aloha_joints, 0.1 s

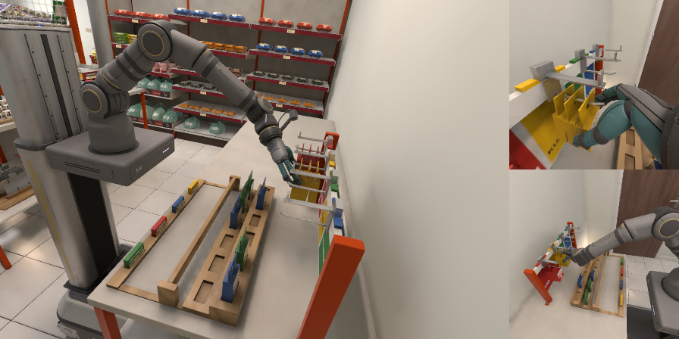R joints 2 41 12 85 98 -47 -12, 668 -52 998, 71 1 -70, 0 -100 0, 61, tips 13 2 105, 18 76 106, 4 76 105. Torso joints 575. Base. Camera 650 -632 1313, -15 86 -48, 97 23 11
[0.034, 0.713, 0.201, 1.484, 1.708, -0.826, -0.216, 0.76, 0.013, 0.002, 0.105, 0.018, 0.076, 0.106, 0.004, 0.076, 0.105, 0.575, 0.000, 0.000, 0.000]

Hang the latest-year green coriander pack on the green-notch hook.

[0.032, 0.588, 0.197, 1.666, 1.678, -0.816, -0.134, 0.76, 0.013, 0.003, 0.105, 0.018, 0.075, 0.105, 0.004, 0.076, 0.105, 0.575, 0.000, 0.000, 0.000]
